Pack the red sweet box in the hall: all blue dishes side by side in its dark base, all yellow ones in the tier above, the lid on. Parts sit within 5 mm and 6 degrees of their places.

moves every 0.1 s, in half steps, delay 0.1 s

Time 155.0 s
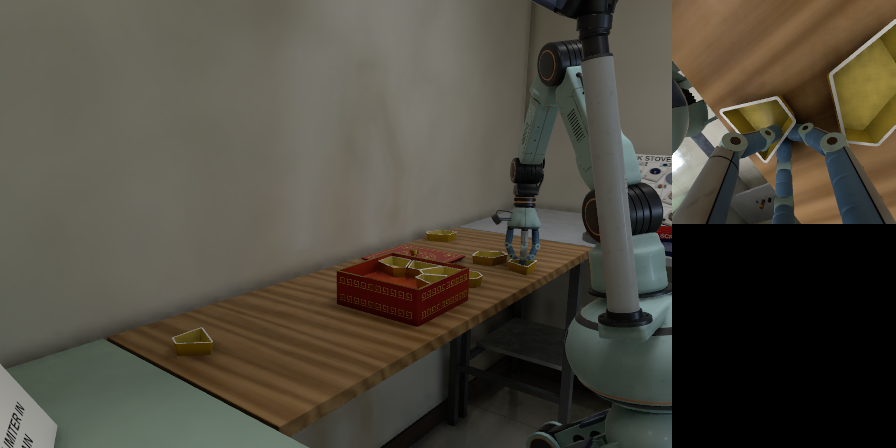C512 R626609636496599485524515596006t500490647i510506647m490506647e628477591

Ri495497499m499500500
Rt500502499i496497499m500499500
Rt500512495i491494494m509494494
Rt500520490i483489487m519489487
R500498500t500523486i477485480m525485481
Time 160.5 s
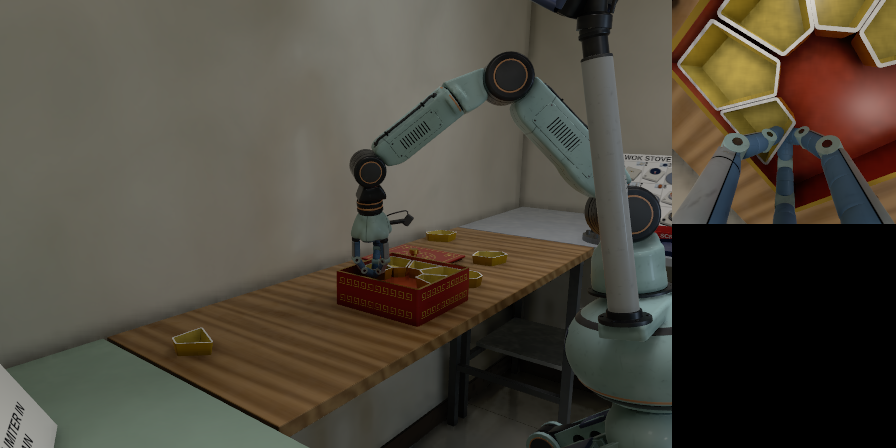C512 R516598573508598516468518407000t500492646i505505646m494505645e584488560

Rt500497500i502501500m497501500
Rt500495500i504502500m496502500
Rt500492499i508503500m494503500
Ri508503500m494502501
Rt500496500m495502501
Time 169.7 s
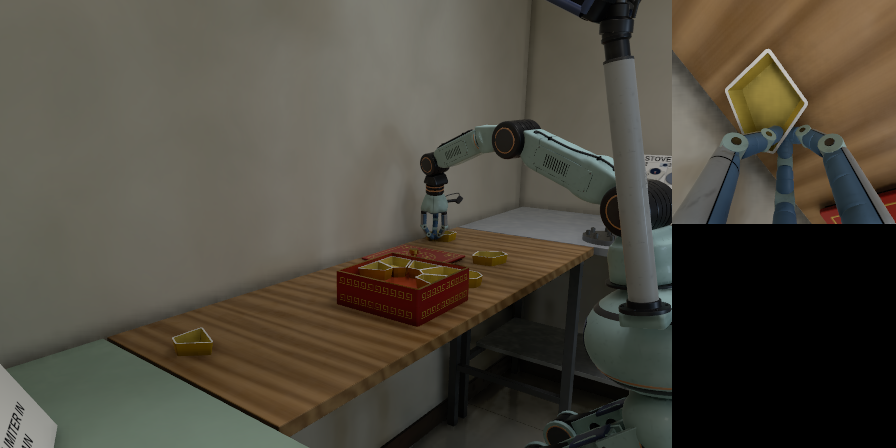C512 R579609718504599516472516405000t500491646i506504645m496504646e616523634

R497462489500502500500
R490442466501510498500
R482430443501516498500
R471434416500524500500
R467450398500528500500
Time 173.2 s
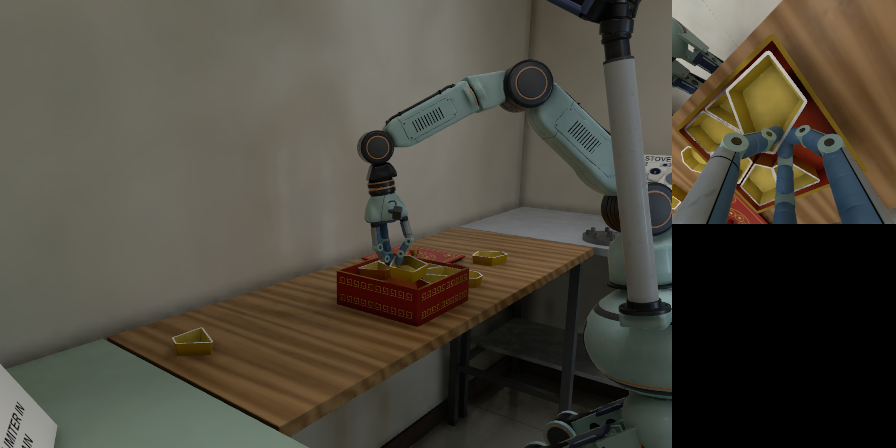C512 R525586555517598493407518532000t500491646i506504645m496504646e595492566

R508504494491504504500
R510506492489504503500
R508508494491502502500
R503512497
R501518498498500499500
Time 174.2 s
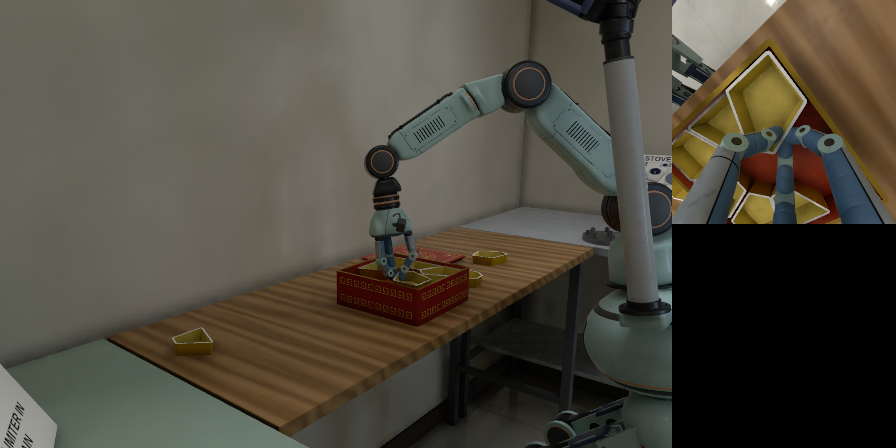C512 R527596553514598485407519533000t500491646i506504645m496504646e595493567

R501514496
R501506498
R500502500
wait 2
Rt500511494i488493492m513492491
Rt500501500i499500500m501500500
Rt500498500i502501500m498501500
Rt500496500i503502500m496502500
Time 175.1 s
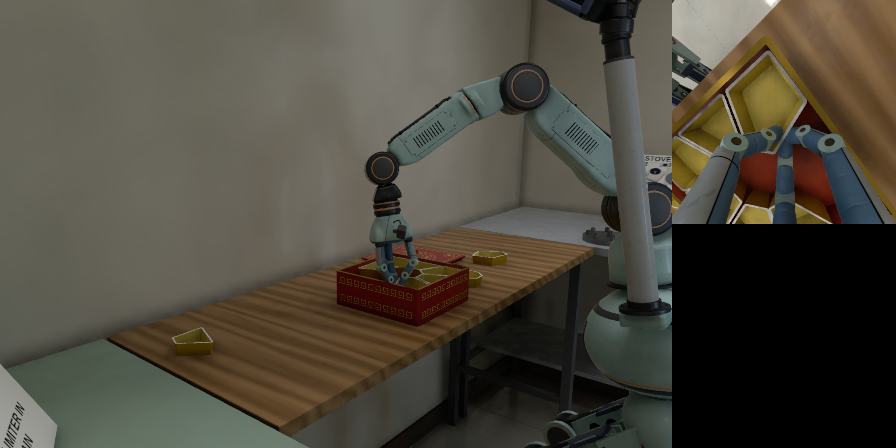C512 R527598552514598485407518533002t500490647i507505646m495505646e594493567

Rt500495500i504501500m494503500
Rt500495499i504502500m494502500
Rt500497500i504501501m495501501
Rt500499500i503501501
Rm498500500
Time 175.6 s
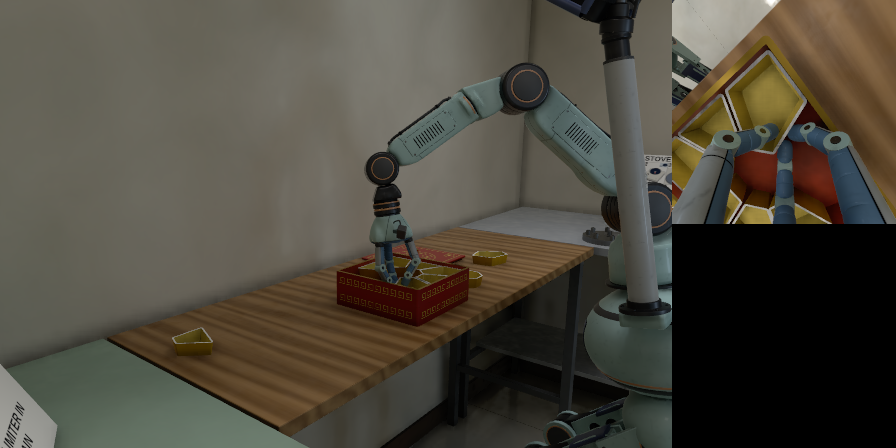C512 R527598552514598485407518533014t500484646i513507646m488508647e594493567

R497500503
R497492503
R499482502
R500470500
R500458500
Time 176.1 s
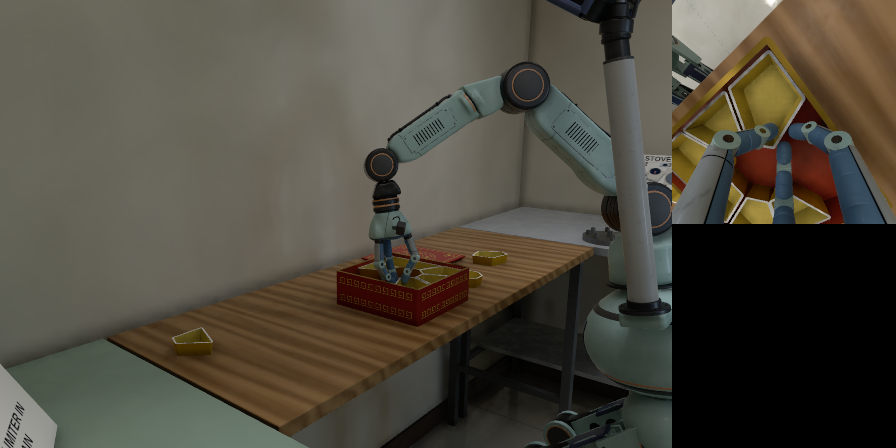C512 R526594553514598485407518533015t500484647i513508646m487508646e595492567

R500452500
R500448500
R498458501500494500500t500498500i502502500m498501500
R491478502502484501500
R479492503502470499500
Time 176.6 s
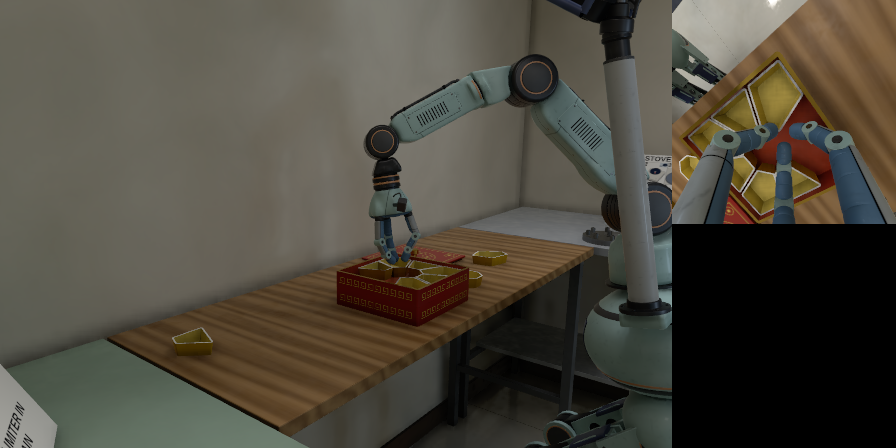C512 R526583553514598486405518528018t500483647i514509646m486508646e598489567

R468498504502452499500
R461502508502438501500
R456502509504432501500
R456500509504434501500
R463500507504440501500
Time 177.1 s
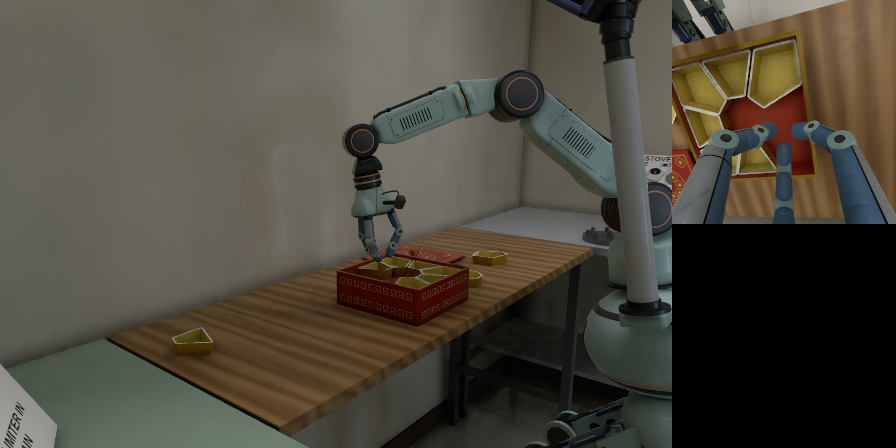C512 R515583556519598498405518474020t500482647i515509646m485509646e588500563

R472500505501454502500
R481500503501468502500
R489500503501480502500
R496502501
R498500501
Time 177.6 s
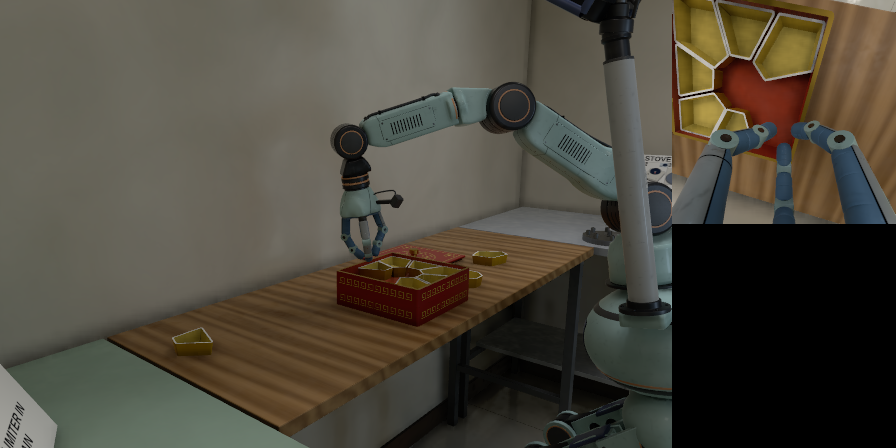C512 R510583557517598504416517449020t500482647i515509646m485509646e585503561

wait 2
B500501500
B500503500
B500507500
B500511500
B501514500
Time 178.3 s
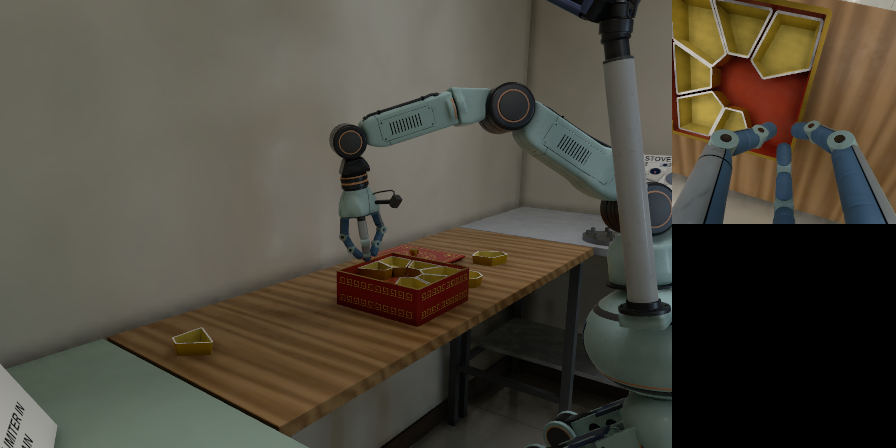C512 R509583555517599504415516449020t500482647i515509646m485509646e583503559

B501517500
B501520500
B501523500
B501526500
B501529500
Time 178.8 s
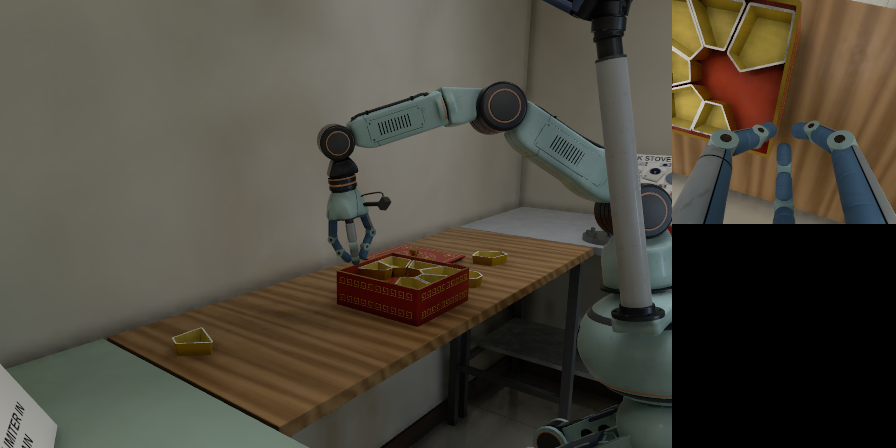C512 R502583549517598504415517449020t500482647i515509646m485509646e577503554

B501531500
B501534500
B501535500
B501536500
B501537499
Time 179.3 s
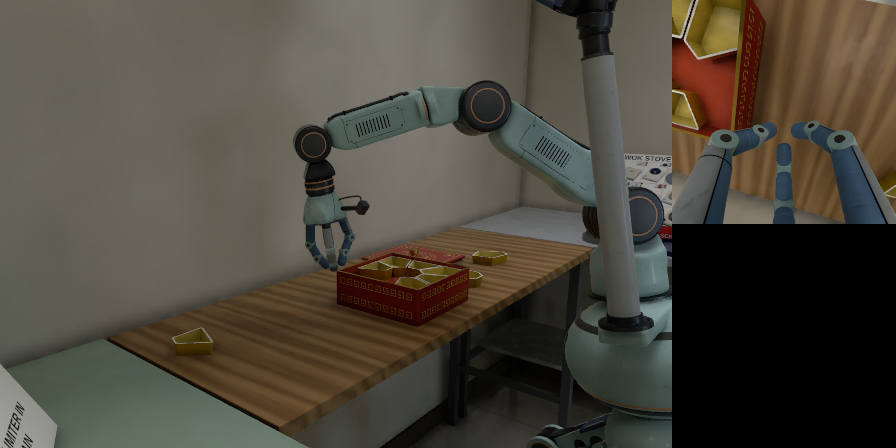C512 R490583536517598504415517449020t500482647i515509646m485509646e565503541

B502537499
B502539500
B501538500
B501539500
B501538500
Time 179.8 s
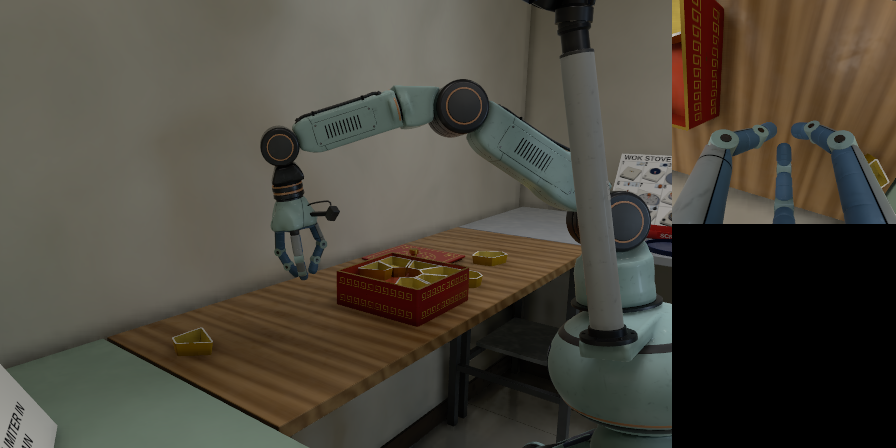C512 R474583520517598504415517450020t500482647i515509646m485509646e547504523

B502537500
B502536500
B501534500
B501533500
R501500498 B501530500
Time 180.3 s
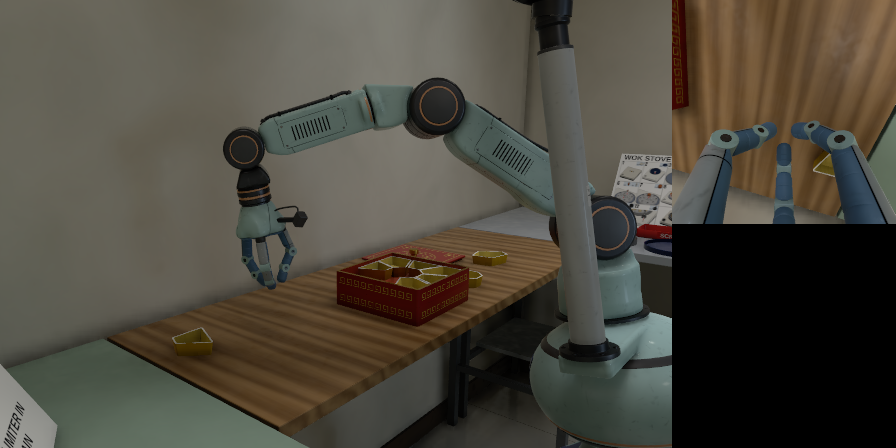C512 R460583506517598504415517450020t500482647i515509646m485509646e533504509

B501527500
B501525500
B501523500
B501519500
B500516500
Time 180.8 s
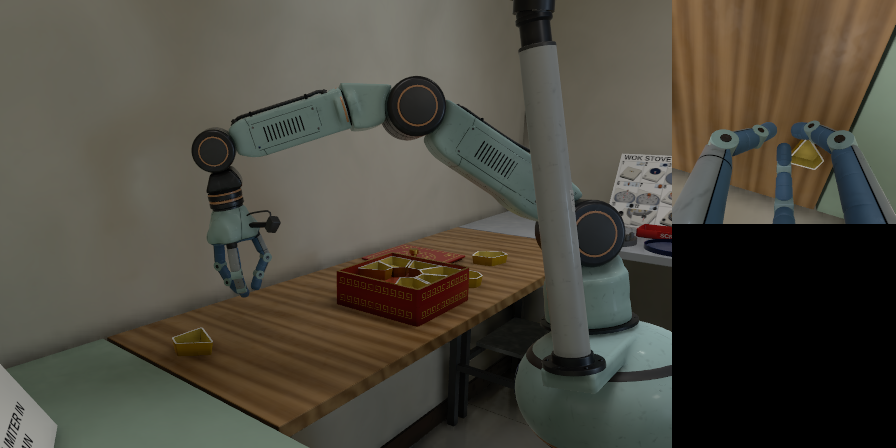C512 R450583497517598504415517450020t500482647i515509646m485509646e525503501

B500513500
B500510500
B500506500
hold
hold
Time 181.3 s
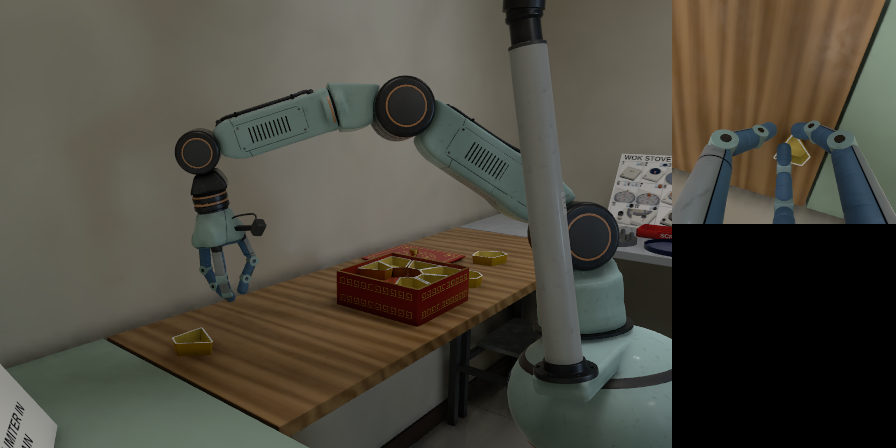C512 R446583492517598504415517450020t500482647i515509646m485509646e521503497

hold
hold
hold
R491500502500488500500
R482500504502474501500
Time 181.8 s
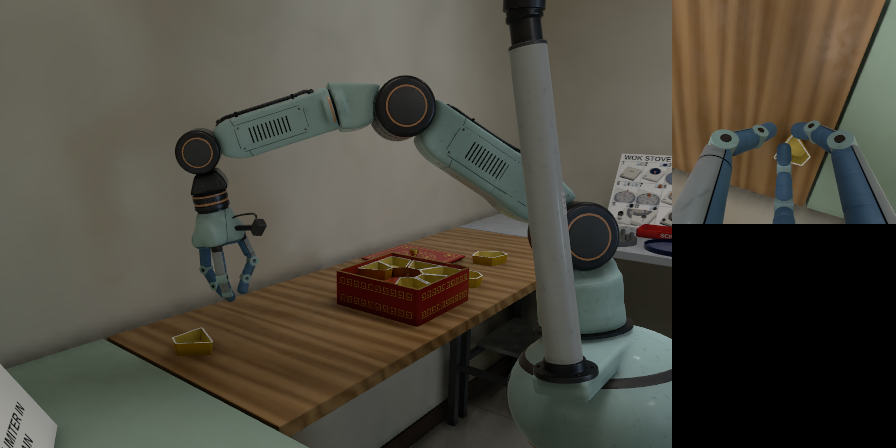C512 R446583492517598504416517449020t500482647i515509646m485509646e520504497

R469502506501456502500
R459504508501442502500
R452506510501430502500
R449512511501424504500
R447522511501424504500
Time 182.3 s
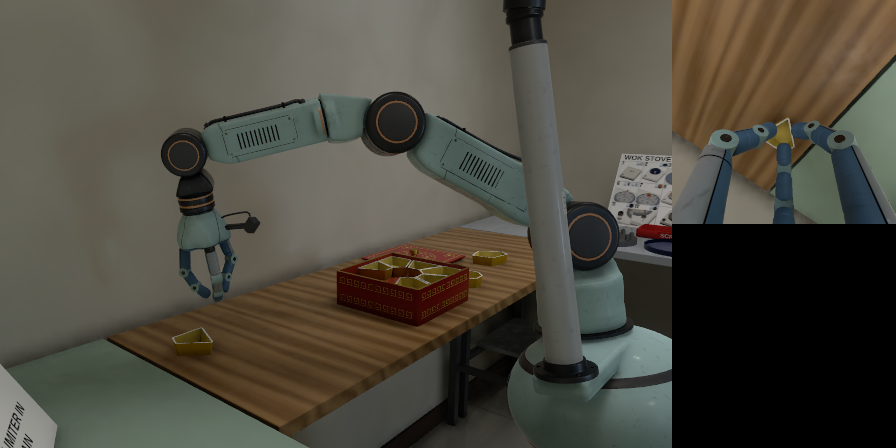C512 R436584495511599512452516414020t500482647i515509646m485509646e515513494

R451532512501428504500
R458546509501440504500
R469552508501456504500
R482548504499474502500
R493538502500488500500
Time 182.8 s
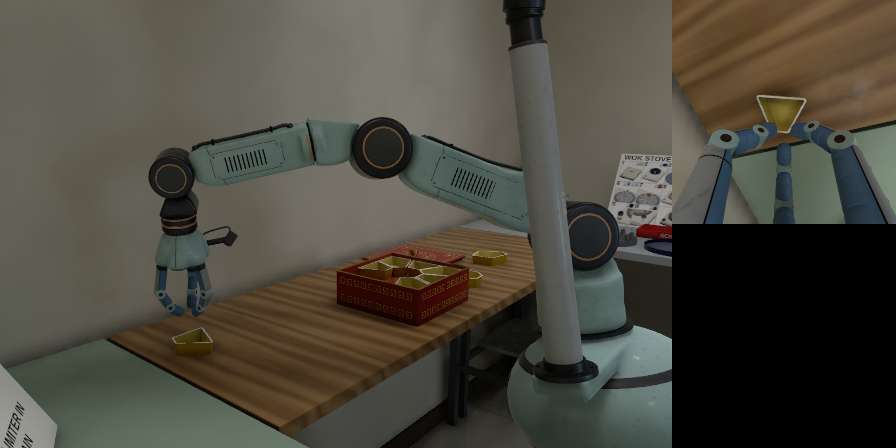C512 R424595498500599515503515401020t500482647i515509646m485509646e511522494

R498520501
hold
R500500500
hold
R501502498
R503504495
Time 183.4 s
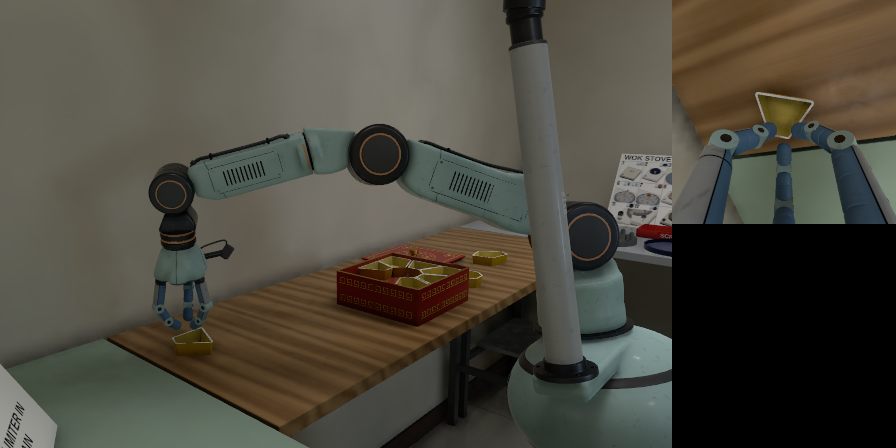C512 R424599498499599515506515401020t500482647i515509646m485509646e510523494

R509508490
R517512484499500502500
R517516482
R512520487
R504522493
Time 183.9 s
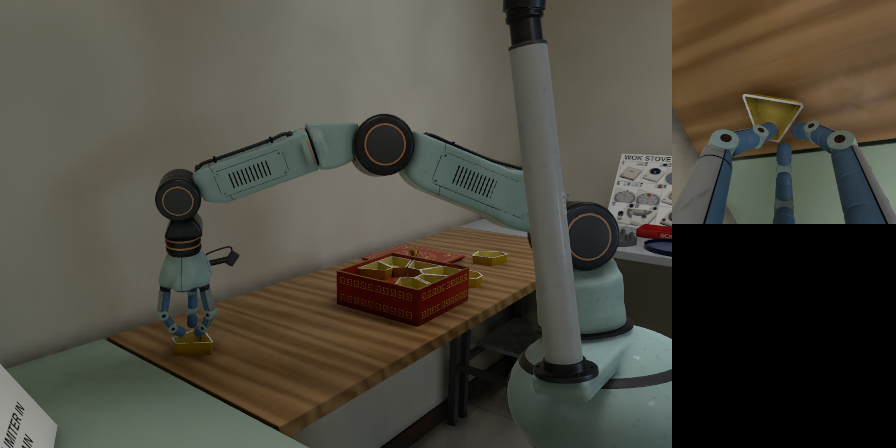C512 R427602494498599515506515401020t500482647i515509646m485509646e512518493

R502528499
R500530500500498500500
R500526500
R500518500
hold
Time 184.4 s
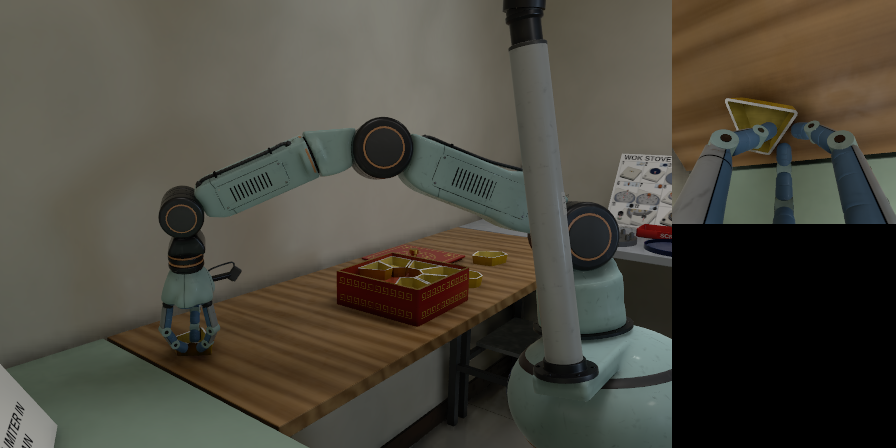C512 R427608494498599515507515401020t500482647i515509646m485509646e511520493

R500502500
Rt500505500i497497500m504498500
hold
Rt500505500i496497500m504498500
Rt500505500i496498500m504498500
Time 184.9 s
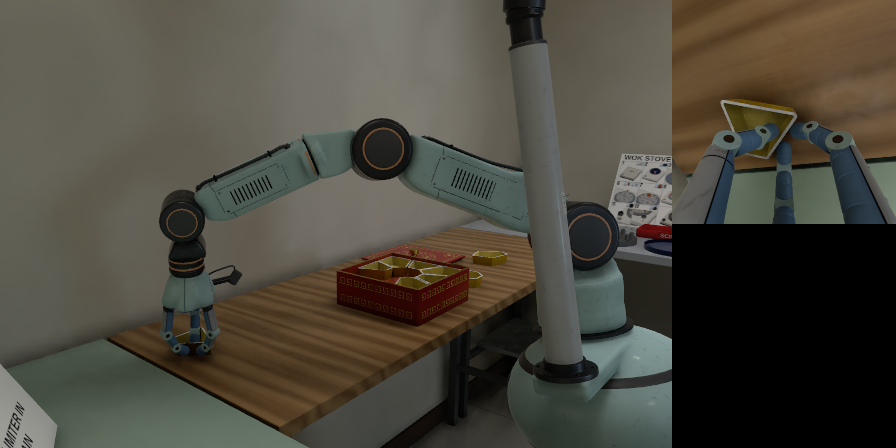C512 R427610494498599515507515401013t500486647i513507646m488507646e511521493

Rt500505500i496498500m504498500
Rt500505500i496498500m504497500
Rt500500499i496497500m504497500
Ri495497500m500499500
Rt500499499i495496499m499500499
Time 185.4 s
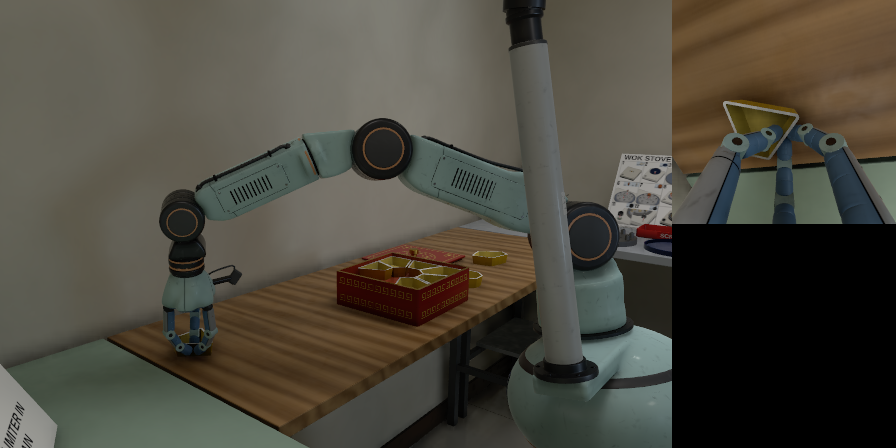C512 R427609494498599515507515401005t500489647i509506647m492505647e511521493

Rt500507497i495497496m506496496
Rt500515493i486491489m517490489
R500496500t500522488i478487482m525485482
R501482502500502500500t500522487i476485480m524485481
R507462506500508500500m524485481
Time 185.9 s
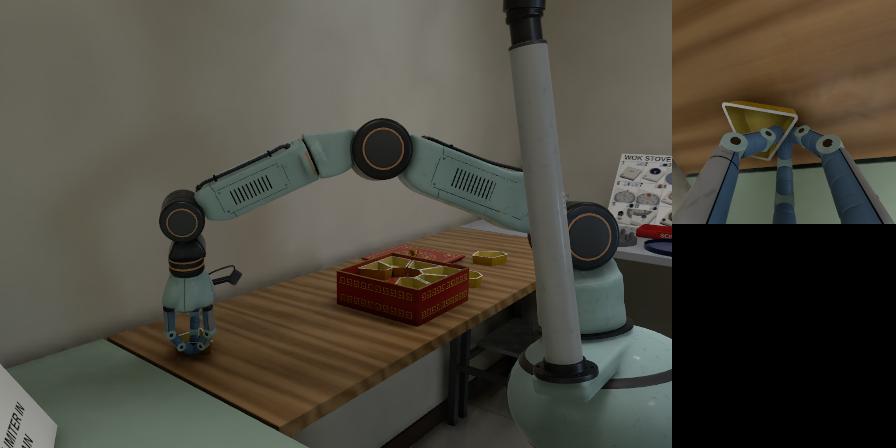C512 R428609494498599515507515401000t500491646i506504646m495504645e512520493

R523444516500520500500
R541430532500536500500
R558436547500554500500
R570448556501566498500
R577460560499572498500
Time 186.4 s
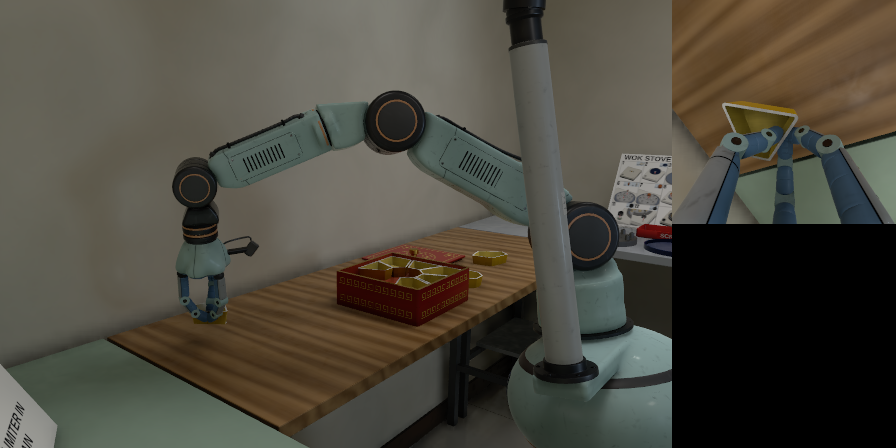C512 R438593502503599515474515405000t500491646i505504646m495504645e521504499

R582470564499574498500
R584478566501576498500
R582484565501576498500
R584490566501578498500
R584494566501578498500
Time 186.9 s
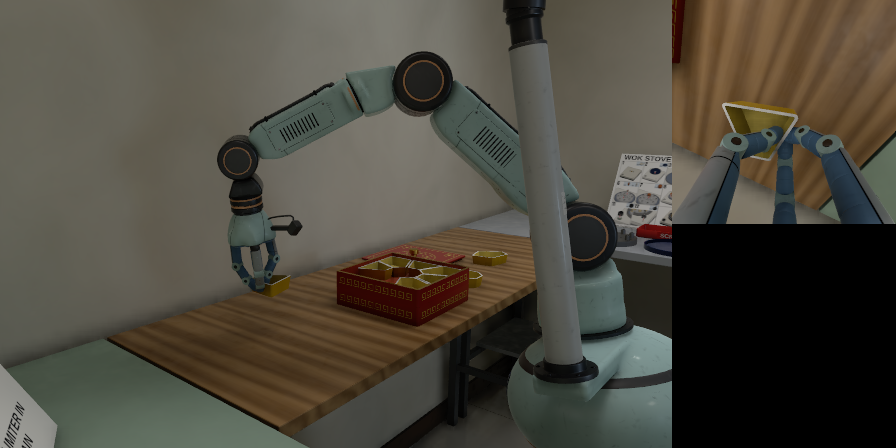C512 R460587519512599509418515444000t500491646i505504646m495504645e535489509

R584496566501578498500
R582496565499578498500
R582498565499576498500
R584500566501576498500
R584500566501576498500
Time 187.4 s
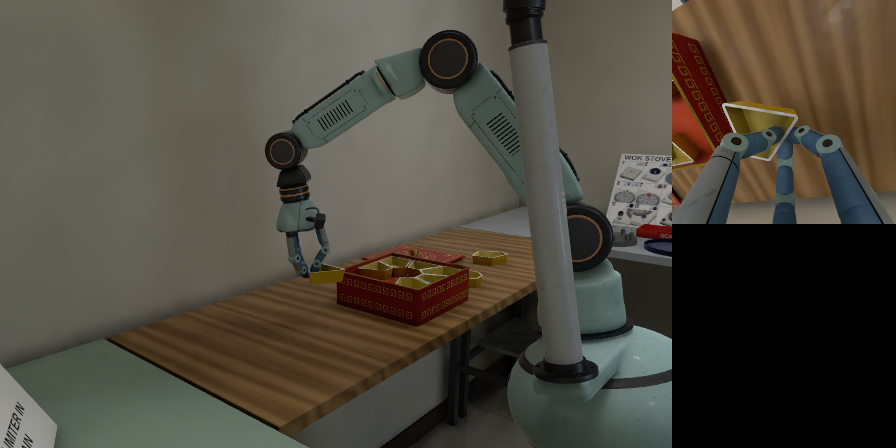C512 R483586537515599498402516514000t500491646i505504646m495504645e549481518

R582500565500576500500
R582500565500576500500
R581500561501572498500
R570500554501564498500
R558502545501554498500
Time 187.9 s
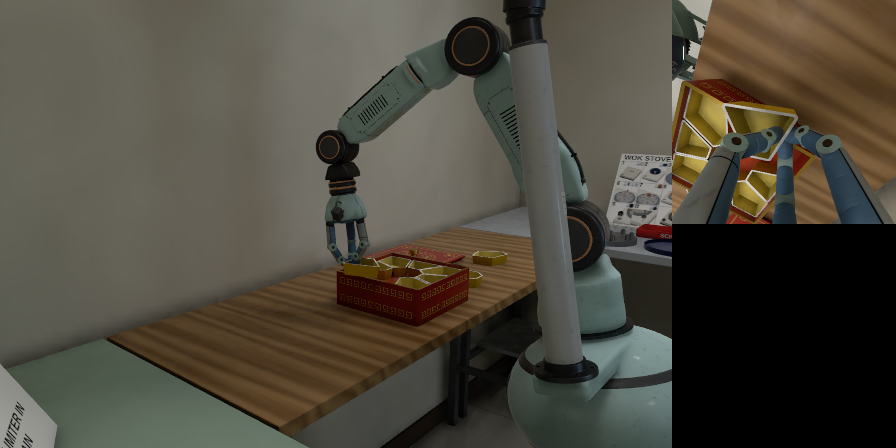C512 R506586554510599488435516574000t500491646i505504646m495504645e562475522

R544504535501540498500
R527506522501524498500
R514504510500512500500
R503500503500504500500
hold
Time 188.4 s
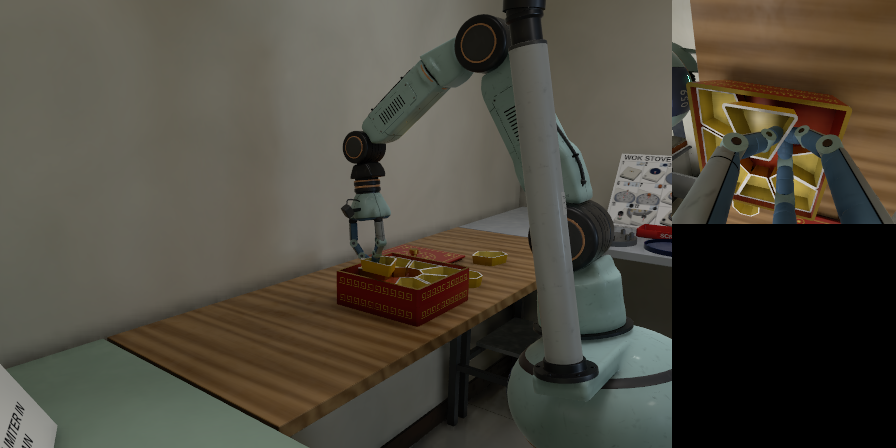C512 R514587560507599485458516589000t500491646i505504646m495504645e565474523

hold
R502502499501500498500
R505506497
R503510497501500498500
R503512497
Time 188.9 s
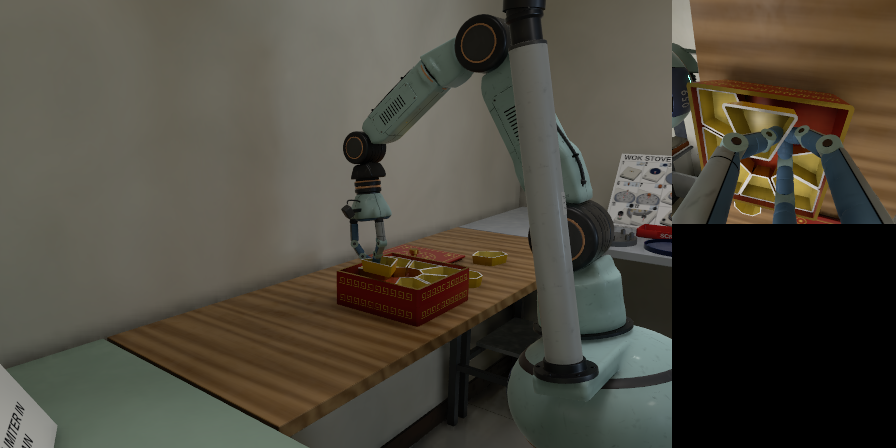C512 R515588560508599486459516590000t500491646i505504646m495504645e564475523

R501518498
R500524500
R501528498
R501528496
R502524494
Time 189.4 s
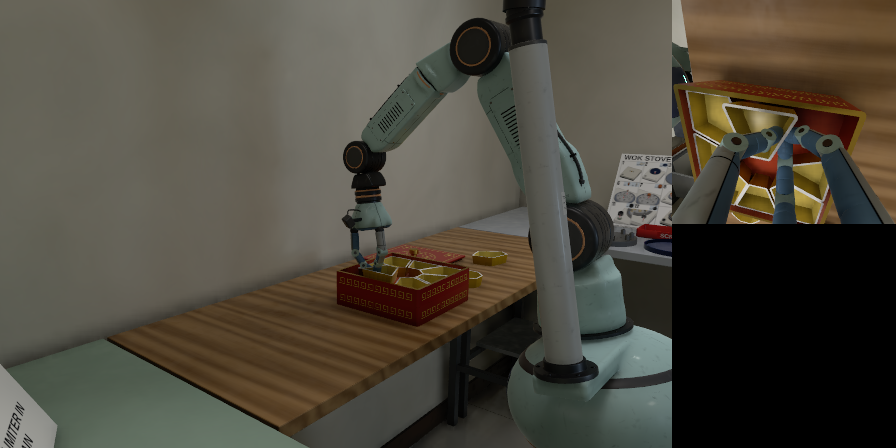C512 R515594560508599486459517590000t500491646i505504646m495504645e562476525

R502520494
R501514496
R500508500
hold
hold
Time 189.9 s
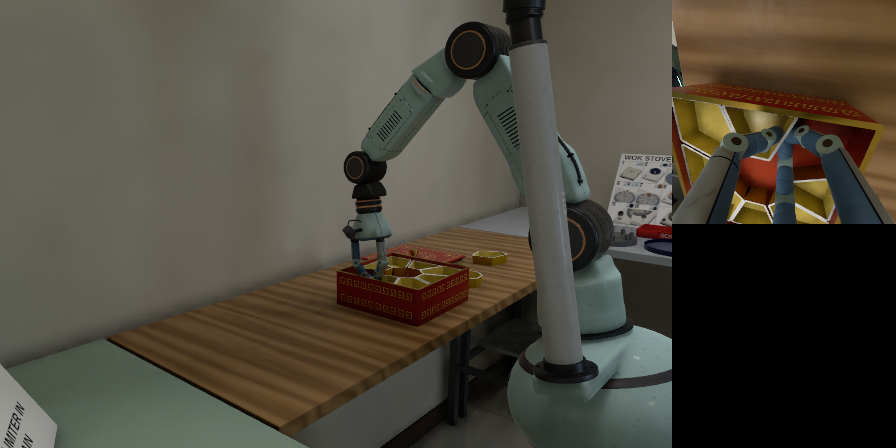C512 R516598559508599486459517590000t500491646i506504646m495504645e561477526

hold
Rt500511495i487492492m512492492
Rt500501500i499500500m501500500
Rt500498500i502501500m498501500
Rt500496499i503502499m497502499
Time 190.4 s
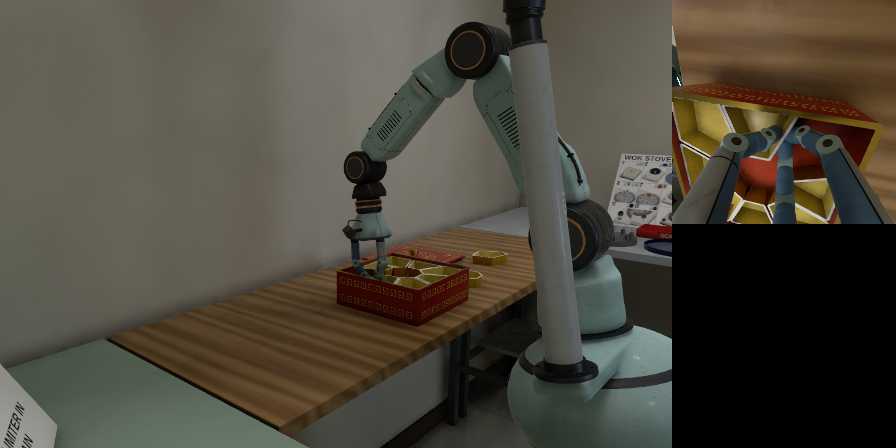C512 R515598559508599486459516590003t500489647i507505647m494506646e561477526

Rt500492499i507504499m493503499
Rt500491499i507503500m492503500
Rt500496500m493502501
Ri504501501
Rt500501501
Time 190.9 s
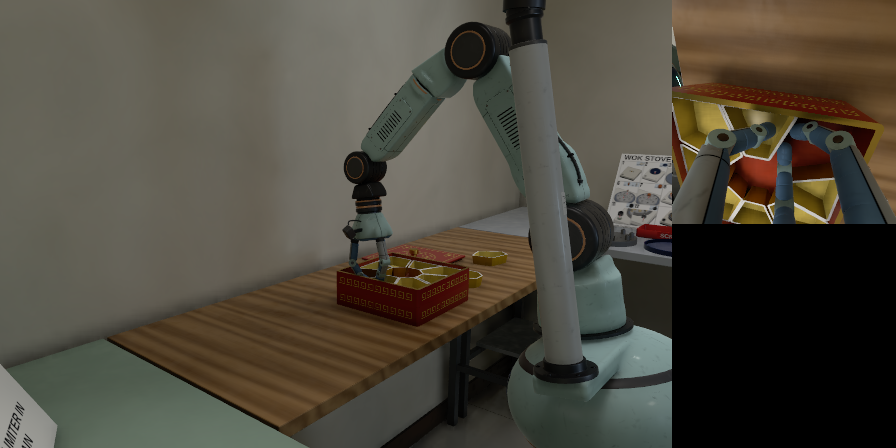C512 R516598559508599486459516590019t500481646i514509646m486509646e561477526

R497500503
R497494503
R499484502
R500472500
R500464500
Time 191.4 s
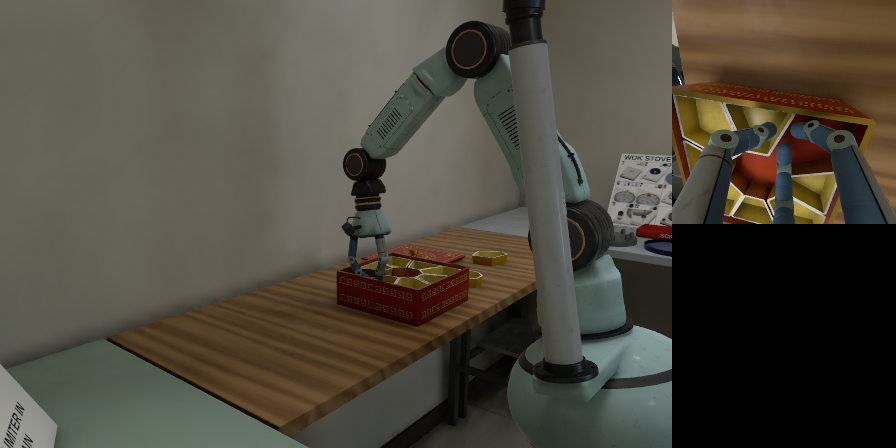C512 R515594559508599486459516590020t500482647i515509646m485509646e562476525

R515466512500506500500
R538472535500518500500
R562484556500530500500
R580494573498540499500
R588500580498544499500
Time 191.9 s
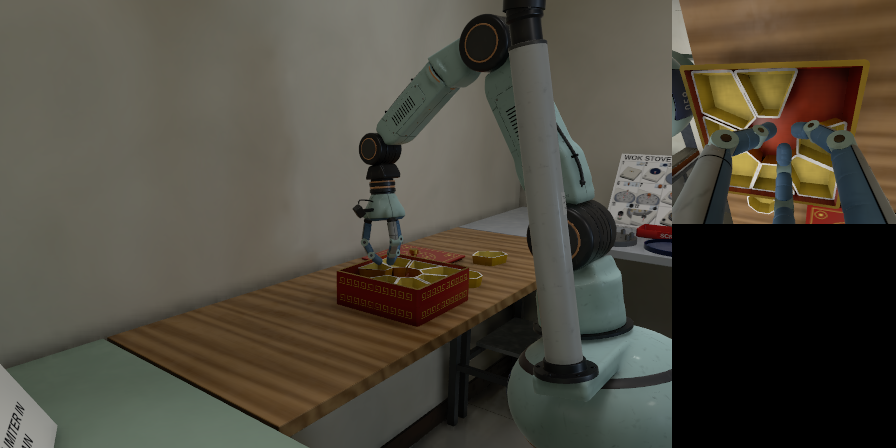C512 R525588568505599485474516595020t500482647i515509646m485509646e567474524

R593500585501544498500
R592500583501544498500m499500501
R592500583501544498500
R590502582502544499500
R591502585502546499500
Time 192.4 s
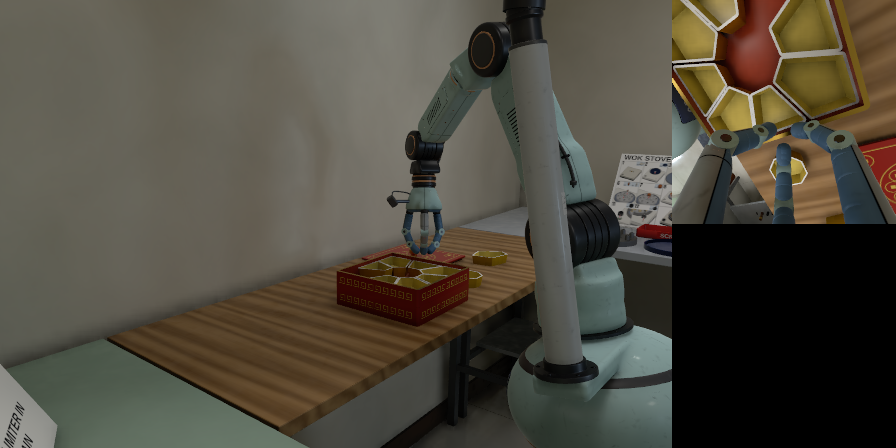C512 R553588594497598483520517596020t500482647i516509646m484509647e575476535

R590500582501544498500
R588500582500544500500
R588502582502544501500
R590502582502544499500
R592502583501544498500
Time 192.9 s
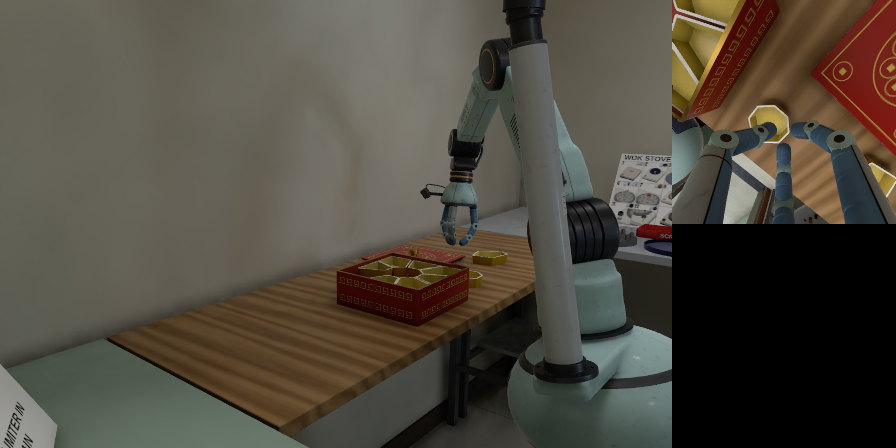C512 R578588616490598486558518579020t500482647i516509646m484509647e584482549

R592504583501544498500
R589508584502544499500
R589510584502544501500
R590512582500544500500
R588516580501544498500
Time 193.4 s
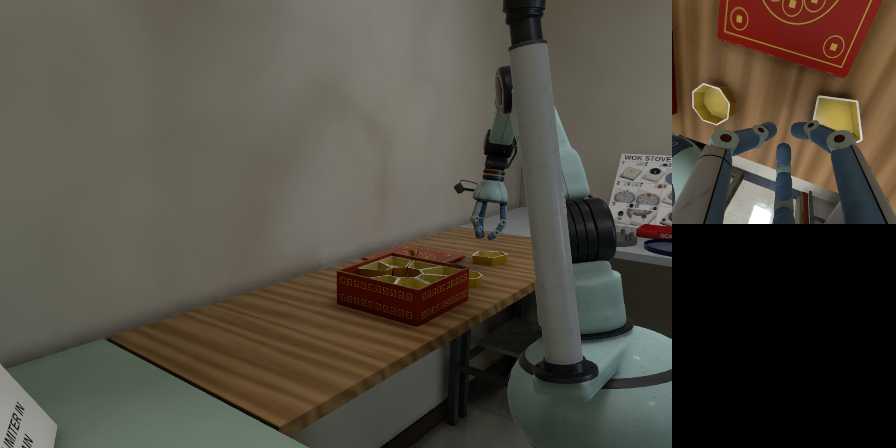C512 R603590639484598490586518548020t500482647i516509646m484509647e597496565

R580522573502540499500
R566526563502532499500
R548528546502524499500
R528530528502514501500
R513524514502508501500
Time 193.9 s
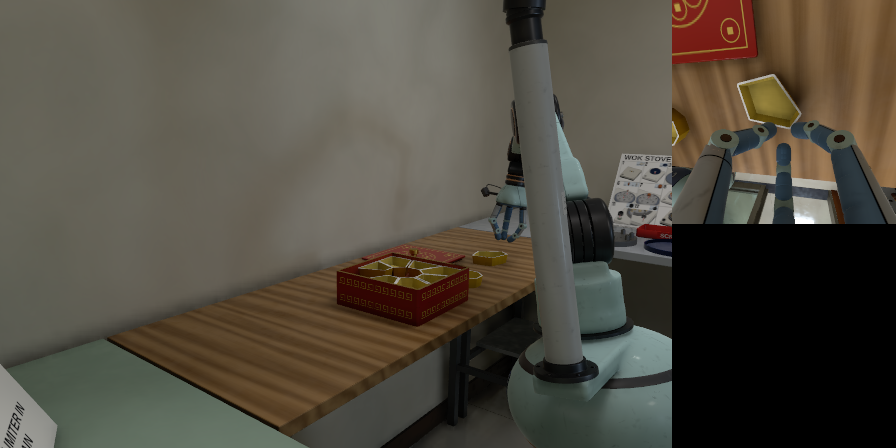C512 R619596653483598495596518523020t500482647i516509646m484509647e606509575

R503512505
hold
hold
hold
R502506501500498500500
R504514501500496500500
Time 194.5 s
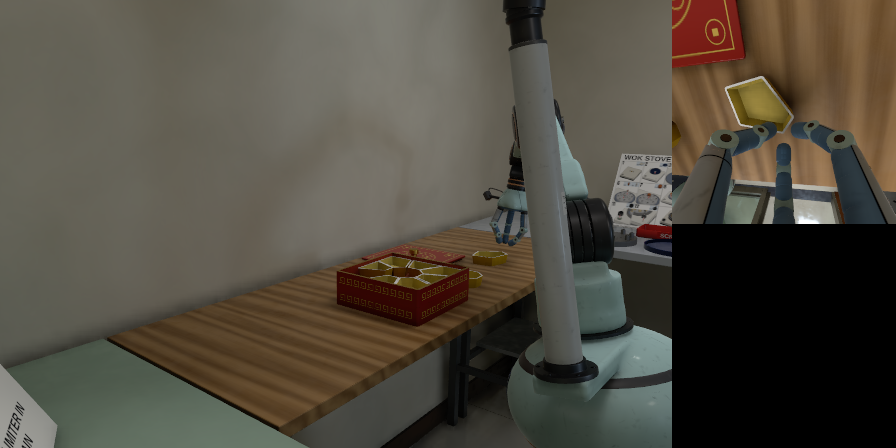C512 R620598654482598496596518521020t500482647i516509646m484509647e608512576

R504522501
R502526501
R500530500
R500530500
R500524500
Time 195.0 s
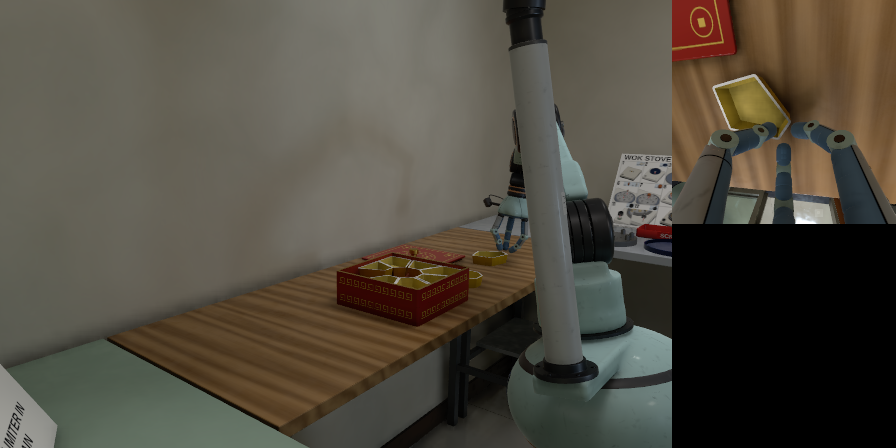C512 R621605654483598495596518523020t500482647i516509646m484509647e608515578

R500518500
hold
hold
Rt500505500i496498500m505497500
hold
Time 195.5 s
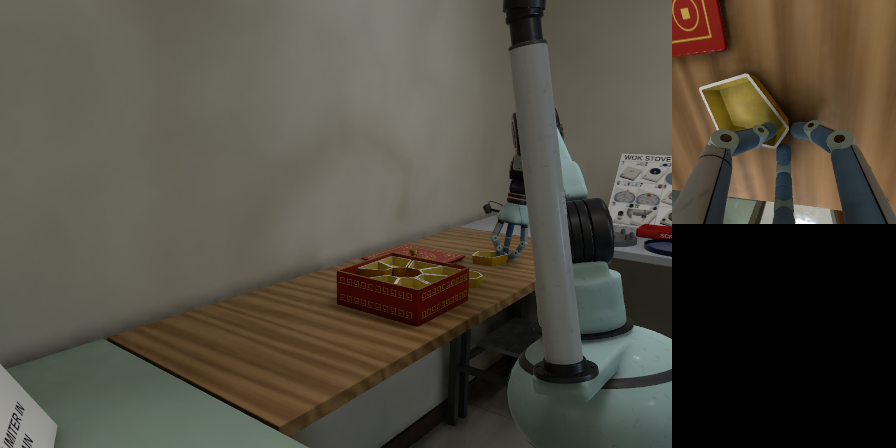C512 R621608654483598496596518523020t500482647i515509646m484509647e608516578

Rt500505500i496498500m505497500
Rt500505500i496497500m505497500
Rt500505500i496497500m505497500
Rt500505500i496497500m506497500
Rt500500499i495497500m501500499
